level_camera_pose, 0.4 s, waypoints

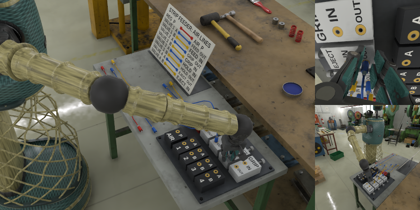R 282 1233 1026, -3 96 27, -100 0 -8, 22. Base. Camera 2052, 0 69 73, 100 0 0
R571808507497596527400500492022 B500500500

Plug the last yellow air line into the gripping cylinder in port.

R571805506497596527400500492022
